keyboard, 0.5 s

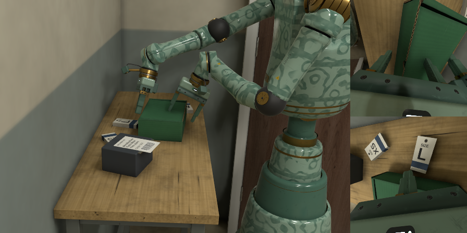R -119 475 1334, -23 92 -32, -21 27 94, 0. L 40 475 1322, -40 92 4, -91 -40 10, 81. Base. Camera 542, 1 35 94, 100 -3 0

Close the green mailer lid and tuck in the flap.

R> a2 r19 w5 z4 L> d20 r52 s5 j1 x1
